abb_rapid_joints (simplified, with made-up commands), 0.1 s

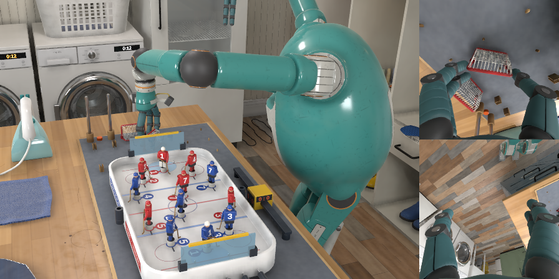R joints -22 124 71 108 -50 106 137, 310 -310 313, 1 0 -100, 0 100 0, 126, tips 0 -75 146, 12 74 147, -12 74 147. L joints 103 56 -89 91 -79 78 138, 512 165 47, -1 0 -100, 12 99 0, 73, tips 0 47 146, 12 -44 147, -12 -42 147. Torso joints 469. Base. Camera 152 1571 718, 11 -90 -43, -99 -13 1
T_ROB_R: MoveAbsJ [-21.9,123.5,71.1,108.0,-50.3,106.4,137.2], v10, fine, tool0;
T_ROB_R: g_MoveTo 126.1;
T_ROB_R: Set_thumb [0.0,-74.9,145.6];
T_ROB_R: Set_index [11.5,73.7,146.7];
T_ROB_R: Set_middle [-11.5,73.7,146.7];
T_ROB_L: MoveAbsJ [102.5,55.7,-88.6,91.0,-79.2,78.5,138.5], v10, fine, tool0;
T_ROB_L: g_MoveTo 73.1;
T_ROB_L: Set_thumb [0.0,47.5,145.5];
T_ROB_L: Set_index [11.5,-43.7,146.7];
T_ROB_L: Set_middle [-11.5,-41.6,146.6];
Set_torso [468.9];
Set_base [0.0,0.0,0.0];

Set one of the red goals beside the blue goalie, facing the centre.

T_ROB_L: g_MoveTo 53.9;
T_ROB_L: Set_thumb [0.0,40.5,145.5];
T_ROB_L: Set_index [11.5,-36.8,146.7];
T_ROB_L: Set_middle [-11.5,-36.0,146.6];
Set_base [-0.1,0.1,0.0];
